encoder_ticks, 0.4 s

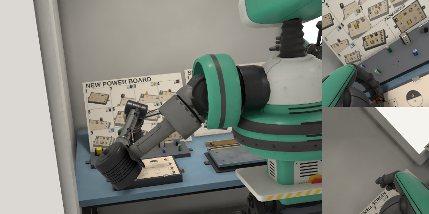R joints 19 17 5 133 33 -55 80, 528 -167 1208, 56 83 -5, 82 -56 11, 96, tips 15 -12 123, 21 106 124, 4 106 125, -13 107 122, -28 104 102. L joints -2 54 3 115 37 -68 31, 466 384 871, 0 1 -100, -98 -18 0, 10, tips 14 -33 124, 24 -58 125, 6 -59 125, -10 -42 56, -22 -41 51. Torso joints 275. Base. Camera -989 482 1505, 94 -13 -31, -16 -99 -6
2267,2236,2108,3566,2429,1425,2955,96,15,-12,123,21,106,124,4,106,125,-13,107,122,-28,104,102,2027,2666,2087,3359,2468,1272,2402,10,14,-33,124,24,-58,125,6,-59,125,-10,-42,56,-22,-41,51,275,0,0,2048

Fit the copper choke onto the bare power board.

2267,2236,2108,3567,2428,1424,2955,96,15,-12,123,21,106,124,4,106,125,-13,107,122,-28,104,102,1984,2674,2096,3356,2527,1341,2310,0,15,-44,121,22,-51,123,6,-55,123,-10,-44,55,-21,-41,52,275,0,0,2048
